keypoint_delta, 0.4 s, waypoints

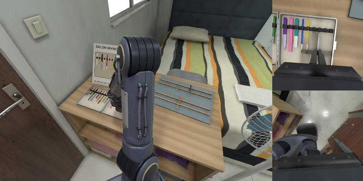R 349 338 -218, 0 100 0, 39 0 -92, 110. L -71 638 478, 10 96 26, 93 0 -37, 5. Base. Head 67 44. Camera 660, 0 70 72, 100 0 0

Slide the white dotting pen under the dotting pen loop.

R500500500500500500500500500 L506500514495500501504500498 B500500500
